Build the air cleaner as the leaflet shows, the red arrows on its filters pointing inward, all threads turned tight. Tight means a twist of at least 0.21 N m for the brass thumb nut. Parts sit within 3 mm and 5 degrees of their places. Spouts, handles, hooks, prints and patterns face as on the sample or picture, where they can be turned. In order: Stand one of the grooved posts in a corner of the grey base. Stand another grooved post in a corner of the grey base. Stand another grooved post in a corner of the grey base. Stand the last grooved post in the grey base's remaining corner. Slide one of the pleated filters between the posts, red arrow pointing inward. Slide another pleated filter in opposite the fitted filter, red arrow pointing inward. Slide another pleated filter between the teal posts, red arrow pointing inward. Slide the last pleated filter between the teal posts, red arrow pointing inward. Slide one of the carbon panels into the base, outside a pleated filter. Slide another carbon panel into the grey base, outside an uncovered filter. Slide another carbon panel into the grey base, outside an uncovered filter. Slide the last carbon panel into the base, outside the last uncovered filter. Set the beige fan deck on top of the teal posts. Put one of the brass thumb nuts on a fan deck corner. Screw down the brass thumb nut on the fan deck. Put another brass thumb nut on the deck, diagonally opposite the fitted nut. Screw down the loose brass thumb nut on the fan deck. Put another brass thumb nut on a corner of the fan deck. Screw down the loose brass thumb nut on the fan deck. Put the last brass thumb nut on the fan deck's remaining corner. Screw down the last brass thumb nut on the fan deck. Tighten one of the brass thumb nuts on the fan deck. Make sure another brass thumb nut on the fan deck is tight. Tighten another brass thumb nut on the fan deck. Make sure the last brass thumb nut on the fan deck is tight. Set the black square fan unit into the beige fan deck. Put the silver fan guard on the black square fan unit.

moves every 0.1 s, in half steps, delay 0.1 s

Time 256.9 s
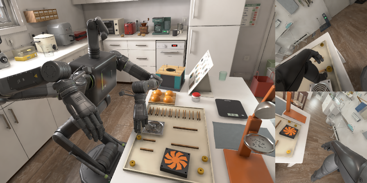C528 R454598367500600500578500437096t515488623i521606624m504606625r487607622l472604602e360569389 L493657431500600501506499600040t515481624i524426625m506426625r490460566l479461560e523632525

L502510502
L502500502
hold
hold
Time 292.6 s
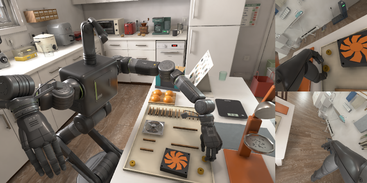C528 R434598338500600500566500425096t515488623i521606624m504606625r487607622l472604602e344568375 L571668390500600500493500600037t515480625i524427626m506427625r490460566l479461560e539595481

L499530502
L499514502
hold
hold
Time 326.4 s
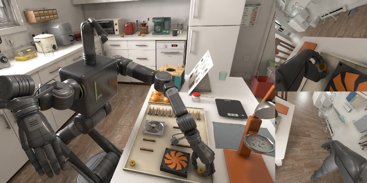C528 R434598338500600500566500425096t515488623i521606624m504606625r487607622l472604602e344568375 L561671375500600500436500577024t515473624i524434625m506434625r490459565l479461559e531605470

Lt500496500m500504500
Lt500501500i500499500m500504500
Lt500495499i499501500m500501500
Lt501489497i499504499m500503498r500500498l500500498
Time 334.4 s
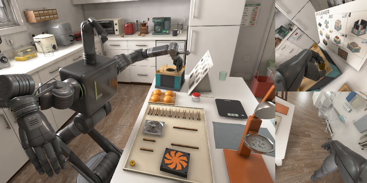C528 R434597338500600500566500425096t515488623i521606624m504606625r487607622l472604602e344568375 L577630571500600500447500415020t515471624i523435625m506436625r490457556l478458551e498600589

hold
hold
hold
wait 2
L503500499503502499500
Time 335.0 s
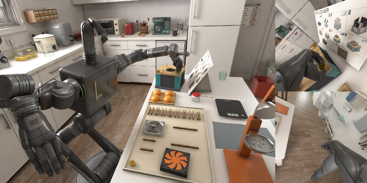C528 R434597338500600500566500425096t515488623i521606624m504606625r487607622l472604602e344568375 L577631571500600500447500415020t515471624i523435625m506436625r490457556l478458551e497600590

L503504499
L501508498
L501510498
L501510498
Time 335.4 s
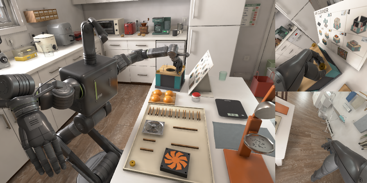C528 R434597338500600500566500425096t515488623i521606624m504606625r487607622l472604602e344568375 L577633571501600501447501415020t515471624i523435625m506436625r490457556l478458551e497600590

L501512498
L501512498
L503508499
L501498498t501490497i500506498
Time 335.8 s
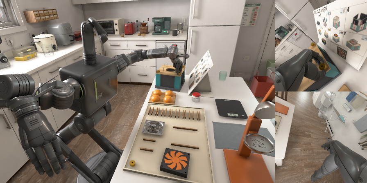C528 R434597338500600500566500425096t515488623i521606624m504606625r487607622l472604602e344568375 L577635571501600501447501415020t515471624i523435625m506436625r490457556l478458551e497600590

Lt501489497m500504499
hold
hold
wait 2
L503500499500526500500t501492498i499505499
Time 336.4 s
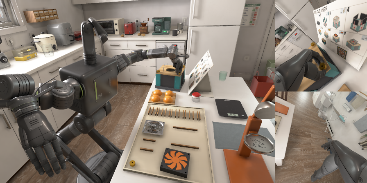C528 R434597338500600500566500425096t515488623i521606624m504606625r487607622l472604602e344568375 L577634571501600501447501415020t515470624i524435625m506436625r490457556l478458551e497600590

L503500499499556502500
L500500500499582502500
L501500498502592501500m500503499e442548510
L501498498501582498500
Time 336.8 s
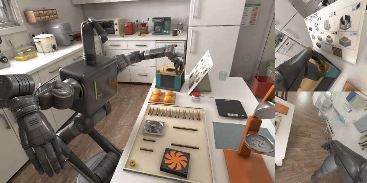C528 R434597338500600500566500425096t515488623i521606624m504606625r487607622l472604602e344568375 L577635571500600501413500451020t516470624i524434625m506436625r490457556l478458551e487607592

L501498498501562498500t500490497i499507498m500504498
L501500496500534500500t500488497i499508498m500505498
Lt499492498i499506499m500503499
L501498496
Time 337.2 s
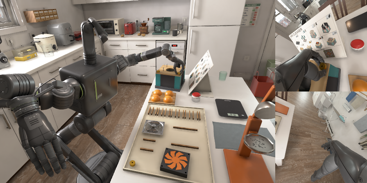C528 R434597338500600500566500425096t515488623i521606624m504606625r487607622l472604602e344568375 L577635571500600501402500478020t515470624i524435625m506436625r490457556l478458551e483610593

Lt501490498m500504499
Lt501489497i499507498
Lt501487497m500505498
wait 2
Lt501494498i499504499m500503499
Lt500501500i500501500m500500501
Lt500501500i500499500m500499500
Lt500501500i500498500m500498500
Lt500502500i500498500m500498500
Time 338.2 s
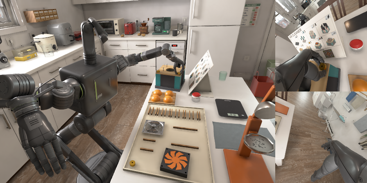C528 R434597338500600500566500425096t515488623i521606624m504606625r487607622l472604602e344568375 L577634571500600501403500478025t514473624i524432625m506434625r490457556l478458551e483610593

L501500498t500503500i500497500m500497500
Lt500504500i500497500m500496500
Lr500501501l500501501
Lr501503503l501503503
Lt501501500r500502506l501502505
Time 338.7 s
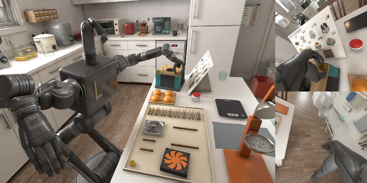C528 R434597338500600500566500425096t515488623i521606624m504606625r487607622l472604602e344568375 L577635571500600501403500478031t514476624i524430625m506430625r490460558l478460553e483610593

L508498507m501500500l501501503
L518496524r500500503l500499504
L531494531r500500502l500500503
L540496524r500500502
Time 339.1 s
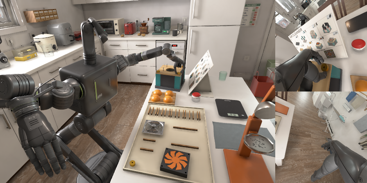C528 R434597338500600500566500425096t515488623i521606624m504606625r487607622l472604602e344568375 L581634576500600500403500478036t515481625i524430625m507430625r490460563l478460557e485609593

L543498504t500496499r500500502
L541498484t501494499r500500502l500500501e533482493
L527498465t503493499r500500502e524490494
L507498454t506494500l501500501
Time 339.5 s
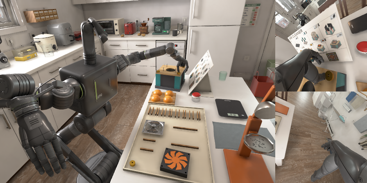C528 R434597339500600500566500425096t515488623i521606624m504606625r487607622l472604602e344568375 L587634575500600501403500478030t508475623i524430625m507430625r490460565l478460558e491605592

L486498454t509498501
L467500468t509504502l501501501
L459500490t506508502
L461502513t502509502
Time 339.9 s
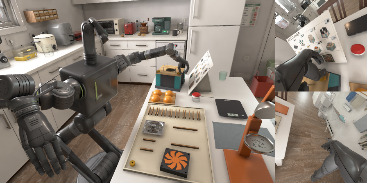C528 R434597338500600500566500425096t515488623i521606624m504606625r487607622l472604602e344568376 L582634568500600501403500478027t520471624i524430625m507430625r490460566l479461560e488607592

L476500529t498508501
L495502539t495506500
L516502536t493504500e503508497
L534500524t492499499e519492497
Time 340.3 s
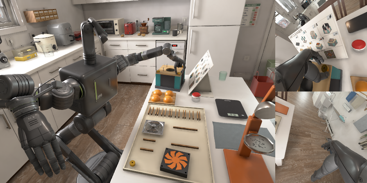C528 R434597338500600500566500425096t515488623i521606624m504606625r487607622l472604602e344568375 L580634575500600501403500477038t519483625i524430625m507430625r490460566l479461560e485609592

L542498503t494495499e530484495
L541500484500500500500t497492499
L528498466t501491499
L509498454t506491500
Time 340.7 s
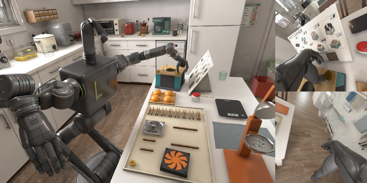C528 R434597339500600500566500425096t515488623i521606624m504606625r487607622l472604602e344568375 L586634575500600501403500478034t505479623i524430625m507430625r490460566l479461560e490605592

L488498454t511494501
L469498464t513501502
L460500487t511508503
L459502512t506512503
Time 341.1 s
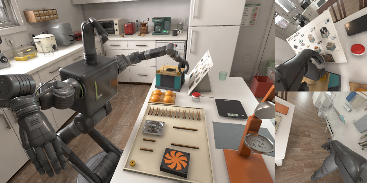C528 R434597338500600500566500425096t515488623i521606624m504606625r487607622l472604602e344568376 L582634568500600500402501478023t521468623i524430625m507430625r490460566l479461560e488607592

L473502530t501513502
L493502540t496511501
L516502536t494507500e503502499
L533502526t493501500e519494497
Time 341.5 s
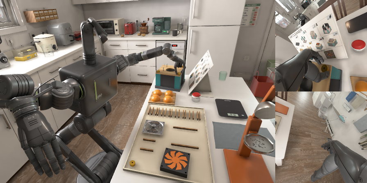C528 R434597338500600500566500425096t515488623i521606624m504606625r487607622l472604602e344568375 L580634575500600500403500477039t521484625i524430625m507430625r490460566l479461560e485609592

L543500506t493496500e530484495
L541500484t495491499e530480495
L530498467t499488499
L511498455t505487499
